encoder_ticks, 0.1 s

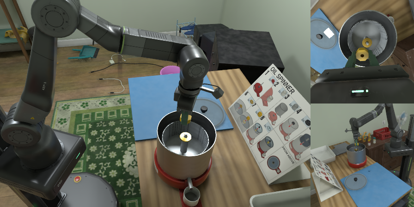R joints -27 37 69 0 74 -151, 580 194 1094, 0 1 -100, -3 -100 -1, 36. Torso joints 505. Base. Camera 649 -356 1688, -22 68 -70, 95 31 -1
1741,2465,2833,2053,2894,326,36,505,0,0,2048

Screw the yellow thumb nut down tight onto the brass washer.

1766,2484,2848,2047,2861,298,0,505,0,0,2048
